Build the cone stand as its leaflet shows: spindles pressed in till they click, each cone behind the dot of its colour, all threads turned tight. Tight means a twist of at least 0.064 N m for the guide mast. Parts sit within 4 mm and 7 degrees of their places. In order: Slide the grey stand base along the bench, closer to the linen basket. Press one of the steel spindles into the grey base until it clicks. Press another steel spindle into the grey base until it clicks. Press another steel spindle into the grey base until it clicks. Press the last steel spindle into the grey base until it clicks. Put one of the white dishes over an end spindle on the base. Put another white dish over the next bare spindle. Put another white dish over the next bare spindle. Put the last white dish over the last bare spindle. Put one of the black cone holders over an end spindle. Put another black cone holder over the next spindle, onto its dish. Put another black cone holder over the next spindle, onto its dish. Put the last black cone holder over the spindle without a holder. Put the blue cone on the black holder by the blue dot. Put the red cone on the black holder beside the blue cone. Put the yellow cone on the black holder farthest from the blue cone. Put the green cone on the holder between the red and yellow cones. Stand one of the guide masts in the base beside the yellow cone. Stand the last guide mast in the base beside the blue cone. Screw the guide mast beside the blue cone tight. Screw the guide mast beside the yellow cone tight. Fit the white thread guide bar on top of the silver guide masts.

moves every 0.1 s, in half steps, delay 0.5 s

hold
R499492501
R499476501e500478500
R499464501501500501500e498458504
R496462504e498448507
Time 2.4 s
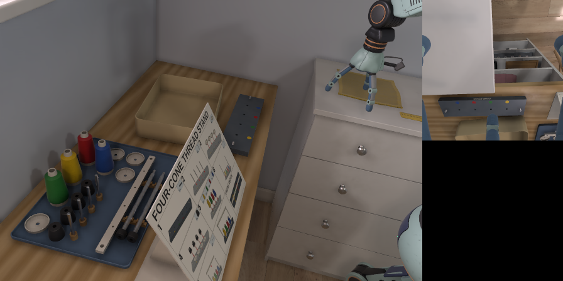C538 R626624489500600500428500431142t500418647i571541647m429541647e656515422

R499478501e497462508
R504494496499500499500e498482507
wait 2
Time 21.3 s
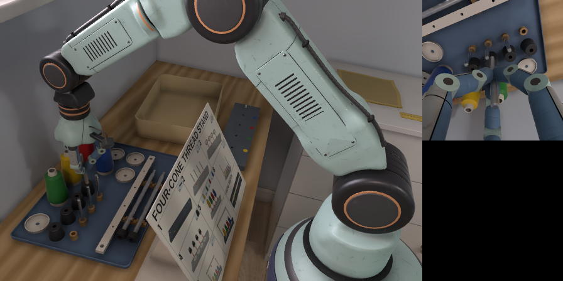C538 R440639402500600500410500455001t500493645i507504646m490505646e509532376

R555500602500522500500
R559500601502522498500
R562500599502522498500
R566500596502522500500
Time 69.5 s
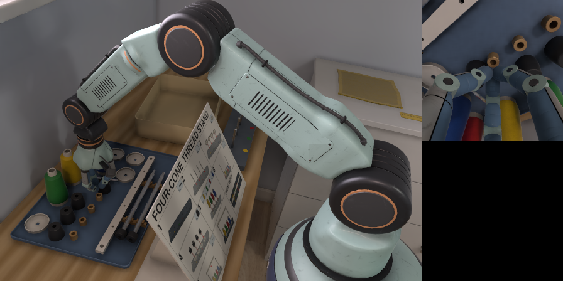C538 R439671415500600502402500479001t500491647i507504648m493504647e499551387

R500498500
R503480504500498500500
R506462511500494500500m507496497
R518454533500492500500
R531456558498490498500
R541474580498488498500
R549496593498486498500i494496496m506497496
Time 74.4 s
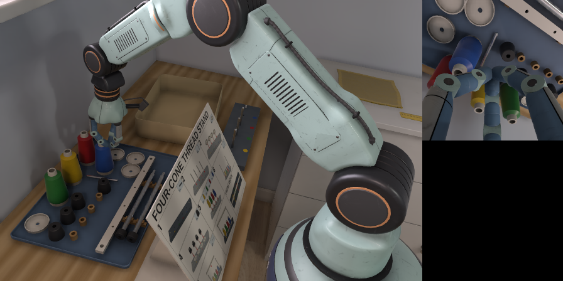C538 R444648433495600501482500402000t500492647i506503647m494503647e510540393

Rt500458508i533519508m465521508
Rt500440503i555532503m446532503
Rt500445495i552531495m449530496
Rt500465493i537522492m465521493
Rm481511493
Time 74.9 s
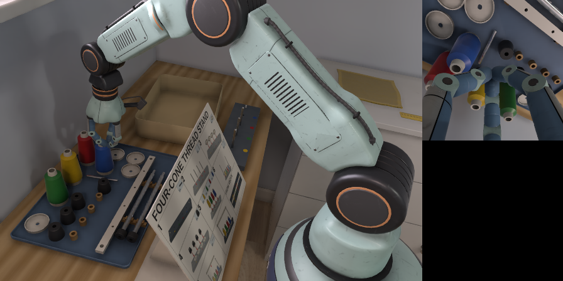C538 R444648432495600501484500401001t500490647i507503647m493503647e509540392

Rt500493498
Rm497502498
Rt500512499i490495499m510495499
Rt500513500
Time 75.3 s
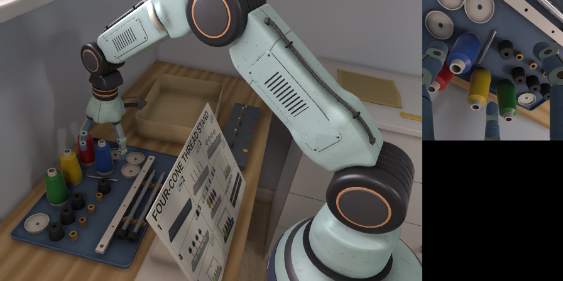C538 R444648432495600501484500401123t500428650i560534652m440534652e509540392

Rt500511499i491495499m510494500
Rt500507499i491495499m509495499
Rt500506500i490494500m510494500
Rt500506500i489494500m510494500
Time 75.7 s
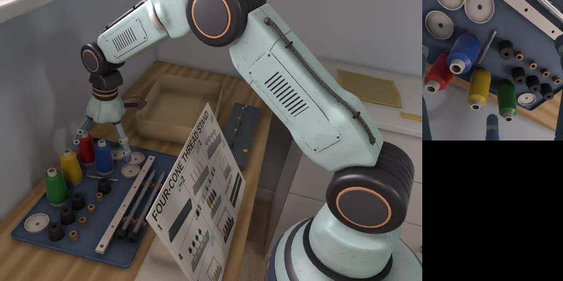C538 R444648432495600501484500401142t500417647i571540647m429541647e509540392

Rt500506500i489494500m511494500
Rt500507500i489494500m511494500
Rt500507500i489494500m510494500
Rt500508500i489494497m510494497
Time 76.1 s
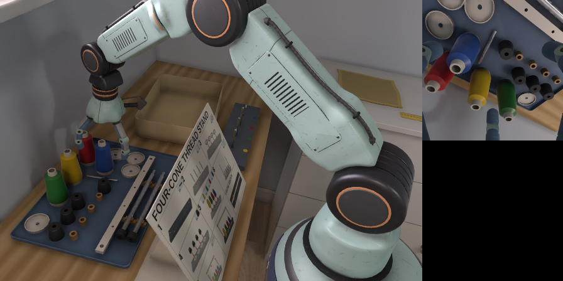C538 R444648432495600501484500401117t500432647i558533646m443533647e509540392

Rt500508500i490494493m510494493
Rt500509500i489494488m510494490
Rt500509500i490494489m511494489
Rt500511494i490494492m510494492
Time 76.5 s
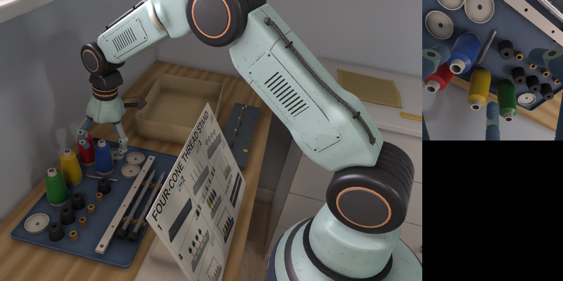C538 R444648432495600501484500401092t500440647i545526647m455526646e509540392

Rt500512491i491494497m510494496
Rt500512488i492495499m508495498
Rt500513491i495497500
Rt500510494i495498500m505497500
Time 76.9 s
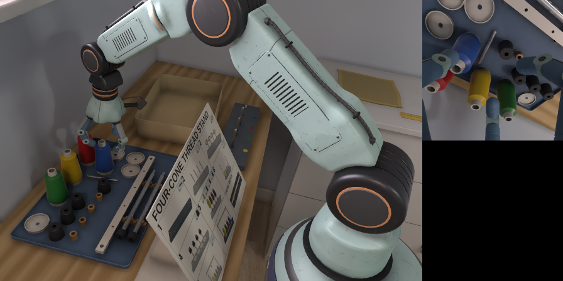C538 R444648432495600501484500401065t500450647i531518638m468518639e509540392

Rt500508497i497498500
Rt500505499
Rt500505500
hold
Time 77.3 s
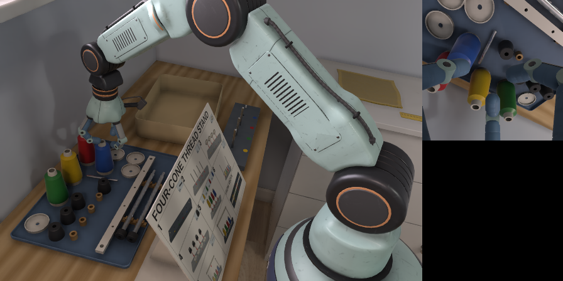C538 R444648432495600501484500401038t500465637i521512633m479512633e509540392

Rt500505498i495498497m505497497
Rt500504500i499500500m501500500
Rt500504498i494497497m506497497
Rt500501501i502501501m498501501
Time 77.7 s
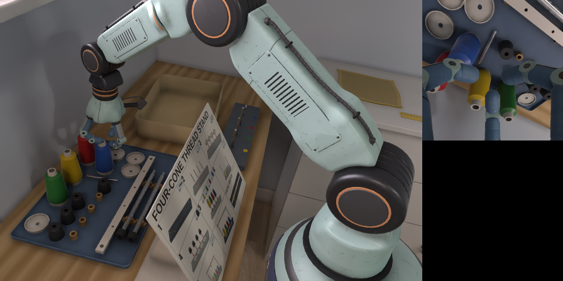C538 R444648432495600501484500401026t500475633i517510633m483510633e509540392

hold
hold
R496522501502502500500t500497500i504502501m496502501
R494544499504506499500
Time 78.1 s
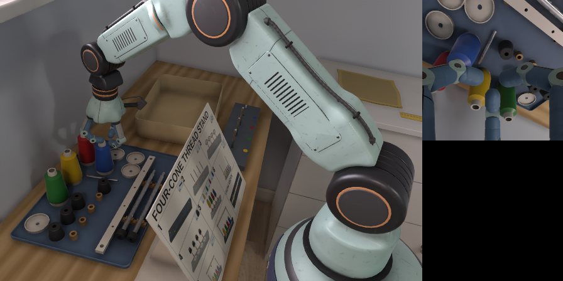C538 R444648432495600501484500401019t500481632i515509632m485508632e509540392

R496560499504506499500t500498500
R498568500504506499500
R500574500
R500574500
R500568500
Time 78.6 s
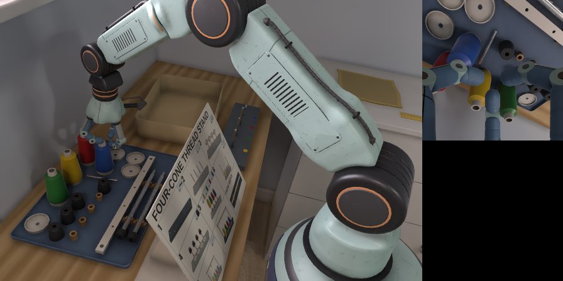C538 R444649432496600501483501401022t500481633i516509632m484509632e509541393

R500558500
R500546498
R500532500
R500518500
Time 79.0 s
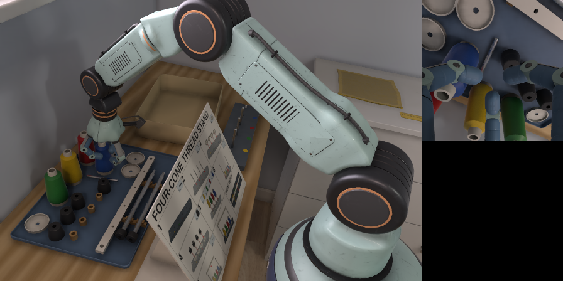C538 R443664432497600504479503402026t500479633i519511633m482510633e504549394

hold
hold
hold
R500516500
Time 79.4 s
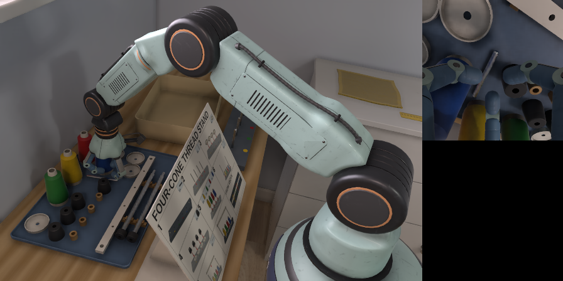C538 R443677432496600504479503402026t500479633i519511633m482510633e501557396

R500530500
R500532500
R500522500
R502512500
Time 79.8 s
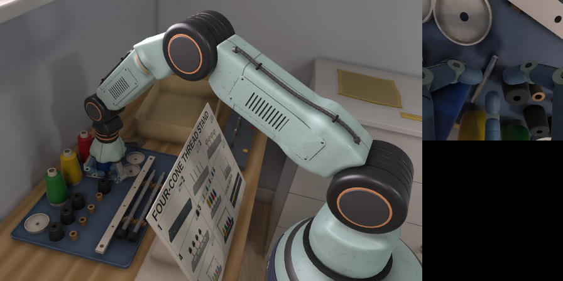C538 R443679432496600504479503402026t500479633i519511633m482510633e500558396

R500504500
hold
hold
hold
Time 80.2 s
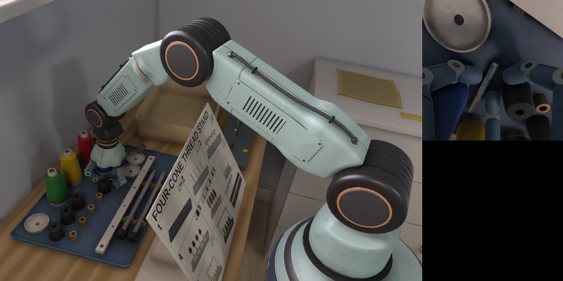C538 R443685432496600504479503402026t500479633i519511633m482510633e499562397

R500500500
hold
R500502500
R500504500
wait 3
Rt500506500i496498500m505498500
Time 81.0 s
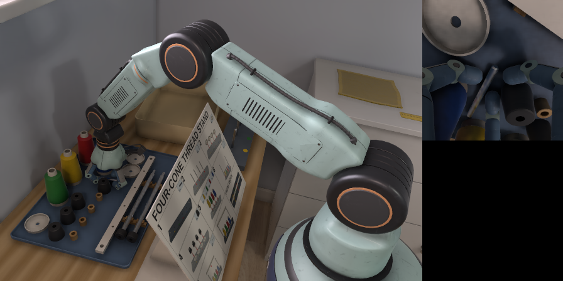C538 R443686432496600504479503402026t500479633i519511633m482510633e499563397

hold
Rm505497500
Rt500504500i496498500m505497500
R500502500t500504500i496498501m504497500
Rm505497500
Rt500498500i496498501m505497500
Ri496497500m505496499
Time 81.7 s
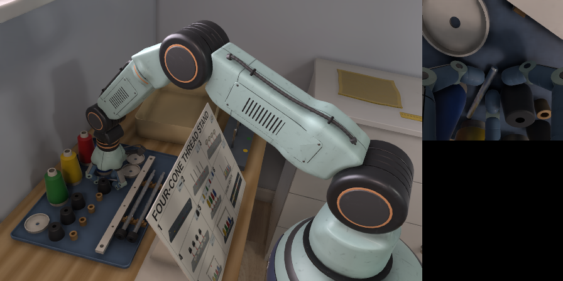C538 R443686432496600504479503402020t500483633i517509632m484509633e499563397

Ri495497500m505496499
Ri495497500m505496499
Ri495498500
Ri495497500
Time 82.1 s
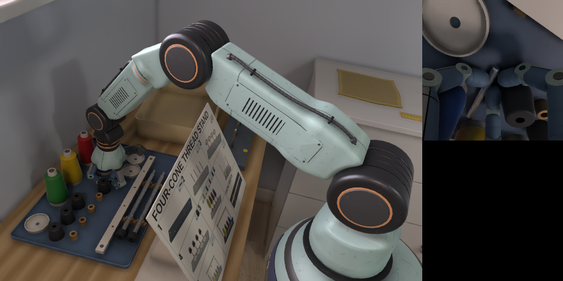C538 R443686432496600504479503402012t500486633i513507633m489507633e499563397

Rt500503499i498499498m503498498
Rt500504498i496498496m504497496
hold
Rt500504498i496498497m505497496
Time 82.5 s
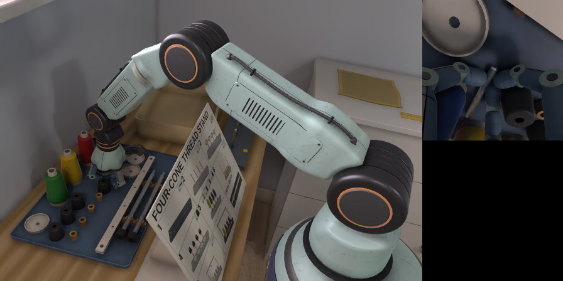C538 R443686432496600504479503402006t500483633i508505633m494504633e499563397

hold
hold
hold
hold
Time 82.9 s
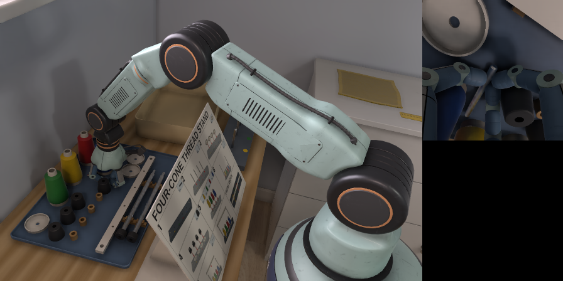C538 R443686432496600504479503402004t500484633i507504633m494504633e499563397

hold
hold
hold
hold
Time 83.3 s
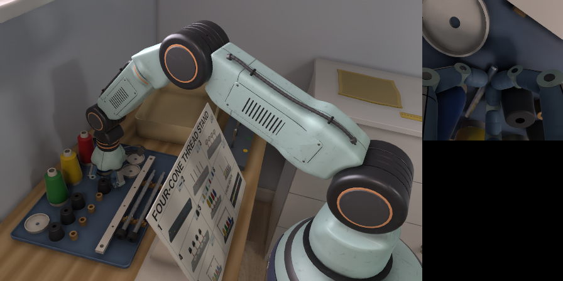C538 R443686432496600504479503402003t500485632i507503632m495504633e499563397

R500494500
R500486500
R498482500
R500482500
R500482500
R500484500
R500490500
hold
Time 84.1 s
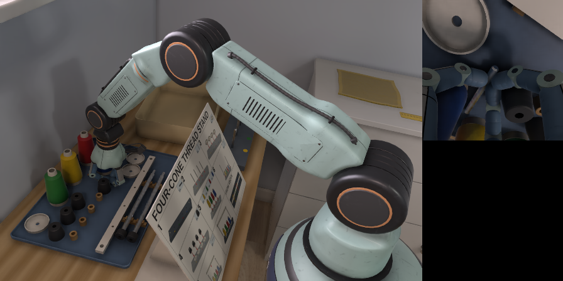C538 R443684432496600504479503402003t500485632i507504632m495504633e499562397

hold
R500490500
R500480500
R500476500
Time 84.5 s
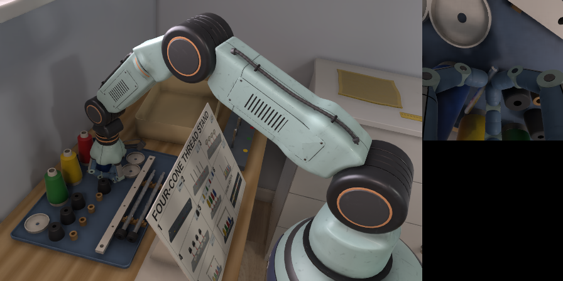C538 R443681432496600504479503402003t500485632i507504632m495504633e500559397

R500474500
R500466500
R500456500
R500450500
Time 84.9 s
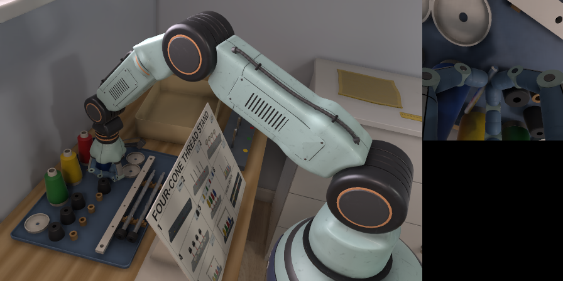C538 R443679432496600504479503402003t500485632i507504632m495504633e500558397

R500450500
R500452500502500500500
R500452500502498500500
R500452498502498500500
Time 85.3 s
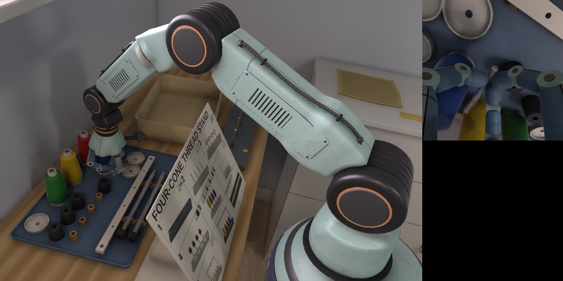C538 R443672432496600504479503402003t500485632i507504632m495504633e502554396

R500454498504496499500
R498464490509490496500
R495472481515482495500
R492476477518478497500
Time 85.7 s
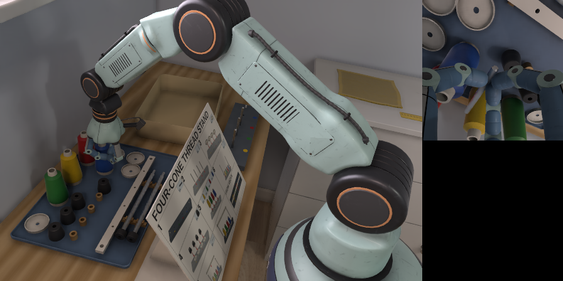C538 R443661432496600505479504402003t500485632i507504632m495504633e505547394

R493478475518478497500
R493484475519478495500
R495492472521476492500
R493494471521476492500
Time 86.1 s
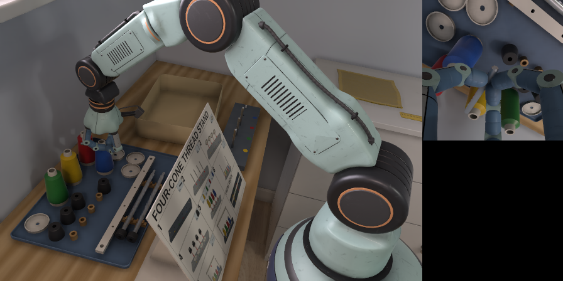C538 R443652431497599510485510402003t500485632i507504632m495504633e507542390

R493496471521476490500
R495498472522476488500
R493500475522474488500
R493500473520474488500
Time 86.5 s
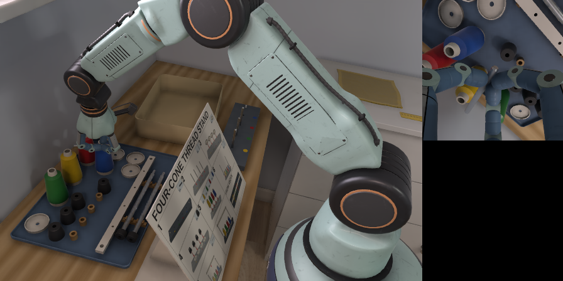C538 R441648426497597524503524403003t500485632i507504632m495504633e507537383

R493500473520476486500
R493502475522478486500
R493504475522478484500
R493502475522478484500
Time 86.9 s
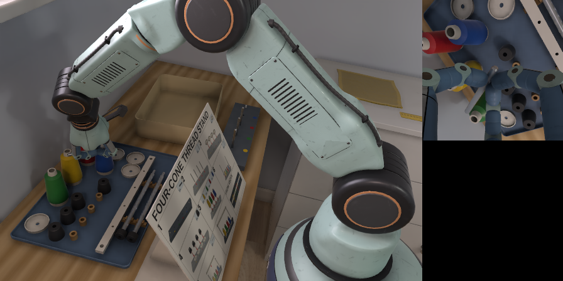C538 R440647420499592539523538411003t500485632i507504632m495504633e506535376

R493502475522478484500
R495504474523478482500
R496504476523480480500
R494504477521480480500
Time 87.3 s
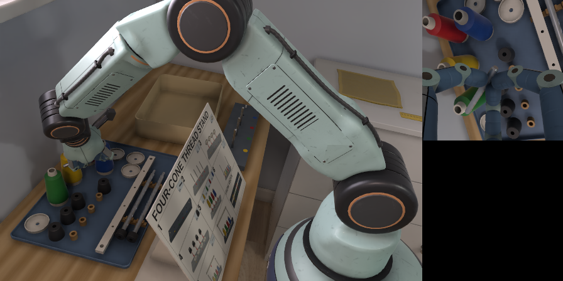C538 R438647415499585553543548424003t500485632i507504632m495504633e503536370

R494506477521480480500
R493506475520482478500
R493506475522484478500
R493504475522484478500
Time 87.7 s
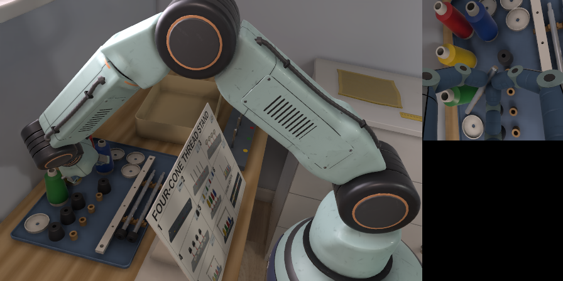C538 R437648410500575566562552441003t500485632i507504632m495504633e500540364

R495506474522484478500
R495506474520486476500
R493506475520488476500
R493506473522490478500
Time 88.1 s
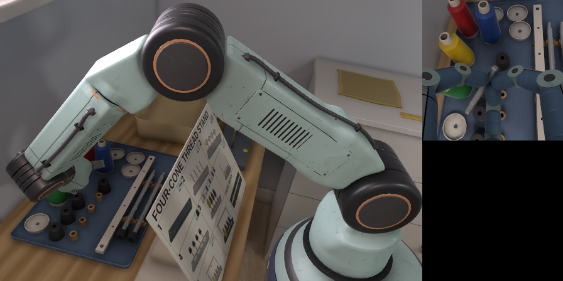C538 R436648405501564577577549459003t500485632i507504632m495504633e496545358

R493508473522490478500
R493508473520492478500
R495508474519494480500
R495508472519494480500
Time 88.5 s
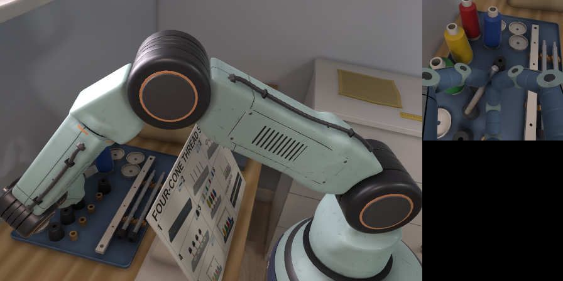C538 R435649400502550586589539475003t500485632i507504632m495504633e492552351

R493508473519494480500
R492510475517496483500
R494514479516498487500
R496514478514498489500
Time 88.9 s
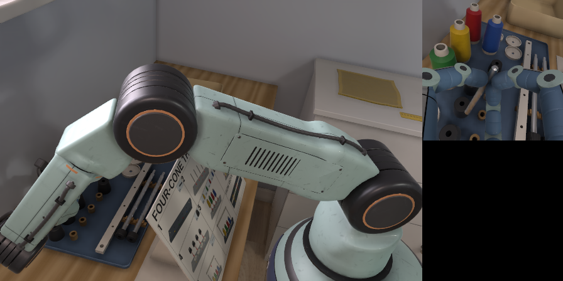C538 R433650394503535593595527487003t500485632i507504632m495504633e488561345

R496512478512498490500
R497514484510498490500
R499514492509498492500
R497514494507498495500
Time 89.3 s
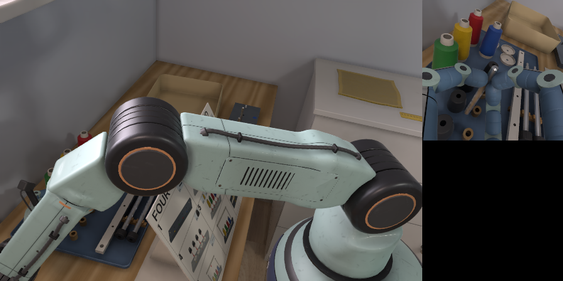C538 R432652388504522597599515493003t500485632i507504632m495504633e485571340

R499514494506500497500
R499508496
hold
hold
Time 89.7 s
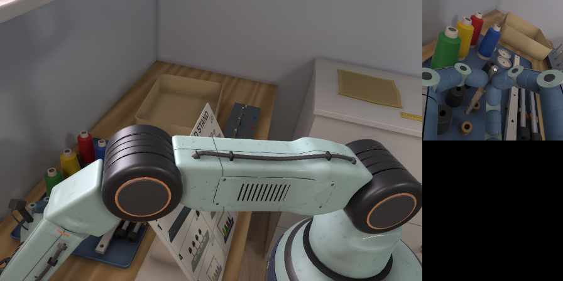C538 R431654384504513599600508495003t500485632i507504632m495504633e484580337

R500500500
R502502500
R509510496
R517518493
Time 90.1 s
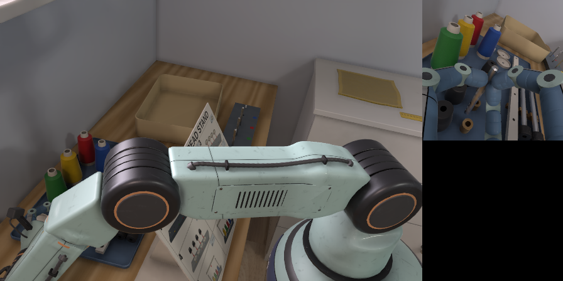C538 R431656384504510599600506495003t500485632i507504632m495504633e484585336

R513522494
R506524497
R502522500
R502518502
hold
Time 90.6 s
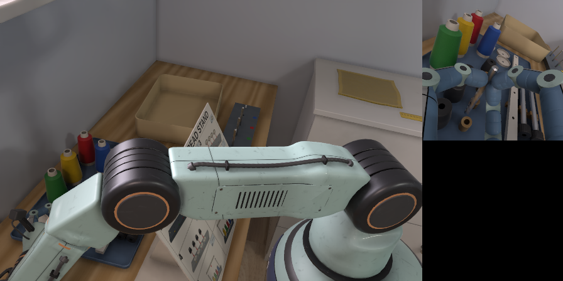C538 R432658383504510599600506495003t500485632i507504632m495504633e484585335

R500502500
hold
hold
R500506500
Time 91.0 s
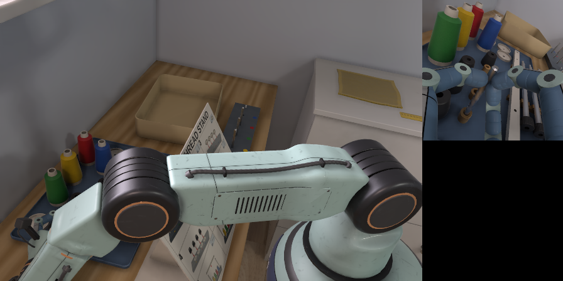C538 R433663382504510599600506495003t500485632i507504632m495504633e484589335

R500512500
R500514500
R500512500
hold
R500502500
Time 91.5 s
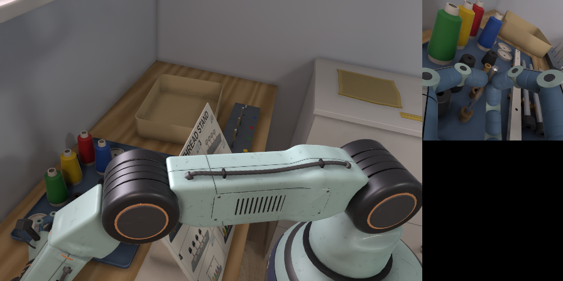C538 R434663383504510599600506495003t500485632i507504632m495504633e484590335

hold
hold
Rt500502500i498499499m502498499
Rt500499500i499500500m501500500
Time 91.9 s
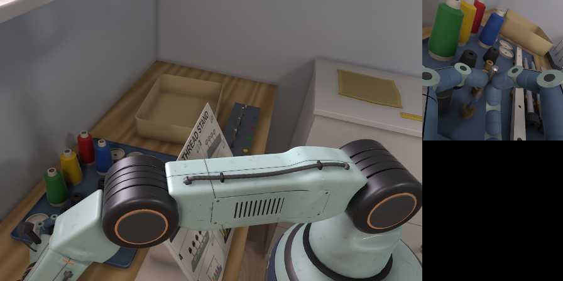C538 R434666383504510599600506495003t500485632i507504632m495504633e484592335

Rt500498500i502501500m498501500
Rt500495499i504502499m496502499
Rt500490500i511507499m487507499
Rt500492500i511507500m487507500
Rt500497500
hold
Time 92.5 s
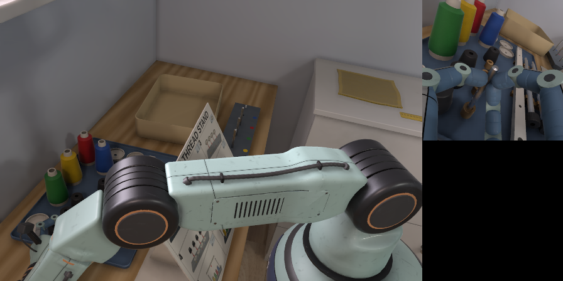C538 R434666383504510599600506495004t500485633i507504633m494504634e484592335

Rt500501500m498501500
hold
Ri501500500
hold
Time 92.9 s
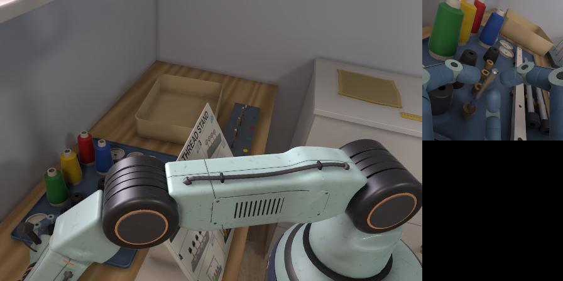C538 R434666382504510599600506495026t500476633i517510632m483510633e484592335

hold
R499484484
R498466466
R499448458500500498500
R499438460
R500446488
R500460512
